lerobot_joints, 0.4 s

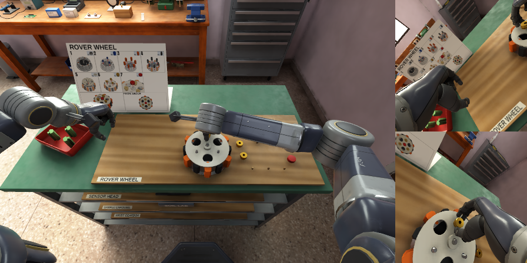R joints 20 69 -90 93 32 -86 84, 520 -34 97, -1 0 -100, 99 -16 -1, 24, tips 13 26 124, 24 67 126, 6 64 125, -10 43 56, -22 41 51. L joints 79 83 -90 109 72 -57 18, 474 295 174, 0 0 -100, -96 26 0, 23, tips 15 -20 125, 15 -73 126, 7 -44 74, -10 -40 66, -21 -39 60. Torso joints 604. Base. Head 0 52. Camera 109 1 638, 61 0 -79, 0 -100 0
{"right_j1.pos": 19.8, "right_j2.pos": 68.6, "right_j3.pos": -90.5, "right_j4.pos": 93.0, "right_j5.pos": 32.2, "right_j6.pos": -86.2, "right_j7.pos": 83.6, "right_grip.pos": 25, "right_thumb_x.pos": 13.5, "right_thumb_y.pos": 26.3, "right_thumb_z.pos": 124.4, "right_index_x.pos": 23.9, "right_index_y.pos": 66.6, "right_index_z.pos": 125.6, "right_middle_x.pos": 5.9, "right_middle_y.pos": 64.3, "right_middle_z.pos": 124.7, "right_ring_x.pos": -10.0, "right_ring_y.pos": 42.6, "right_ring_z.pos": 56.1, "right_little_x.pos": -21.6, "right_little_y.pos": 41.3, "right_little_z.pos": 51.1, "left_j1.pos": 79.1, "left_j2.pos": 82.7, "left_j3.pos": -89.9, "left_j4.pos": 109.4, "left_j5.pos": 72.2, "left_j6.pos": -56.8, "left_j7.pos": 17.8, "left_grip.pos": 24, "left_thumb_x.pos": 14.7, "left_thumb_y.pos": -20.0, "left_thumb_z.pos": 124.6, "left_index_x.pos": 14.9, "left_index_y.pos": -73.4, "left_index_z.pos": 125.7, "left_middle_x.pos": 6.5, "left_middle_y.pos": -43.6, "left_middle_z.pos": 73.8, "left_ring_x.pos": -9.5, "left_ring_y.pos": -40.1, "left_ring_z.pos": 66.1, "left_little_x.pos": -21.1, "left_little_y.pos": -38.9, "left_little_z.pos": 59.9, "t1.pos": 604.3, "forward.pos": 0.0, "left.pos": 0.0, "turn_left.pos": 0.0, "pan.pos": 0.1, "tilt.pos": 52.0}

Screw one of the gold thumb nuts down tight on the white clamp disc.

{"right_j1.pos": 33.4, "right_j2.pos": 75.0, "right_j3.pos": -96.6, "right_j4.pos": 93.5, "right_j5.pos": 56.0, "right_j6.pos": -52.2, "right_j7.pos": 32.5, "right_grip.pos": 32, "right_thumb_x.pos": 14.8, "right_thumb_y.pos": 24.2, "right_thumb_z.pos": 124.4, "right_index_x.pos": 23.9, "right_index_y.pos": 68.9, "right_index_z.pos": 125.7, "right_middle_x.pos": 5.9, "right_middle_y.pos": 69.3, "right_middle_z.pos": 124.7, "right_ring_x.pos": -9.9, "right_ring_y.pos": 40.6, "right_ring_z.pos": 64.1, "right_little_x.pos": -20.8, "right_little_y.pos": 39.5, "right_little_z.pos": 57.8, "left_j1.pos": 79.1, "left_j2.pos": 82.7, "left_j3.pos": -89.9, "left_j4.pos": 109.4, "left_j5.pos": 72.3, "left_j6.pos": -56.8, "left_j7.pos": 17.8, "left_grip.pos": 24, "left_thumb_x.pos": 14.9, "left_thumb_y.pos": -20.1, "left_thumb_z.pos": 124.6, "left_index_x.pos": 14.5, "left_index_y.pos": -73.2, "left_index_z.pos": 125.8, "left_middle_x.pos": 6.4, "left_middle_y.pos": -42.9, "left_middle_z.pos": 73.7, "left_ring_x.pos": -9.6, "left_ring_y.pos": -40.1, "left_ring_z.pos": 65.7, "left_little_x.pos": -20.6, "left_little_y.pos": -38.9, "left_little_z.pos": 60.0, "t1.pos": 604.1, "forward.pos": 0.0, "left.pos": 0.0, "turn_left.pos": 0.0, "pan.pos": 0.2, "tilt.pos": 52.0}
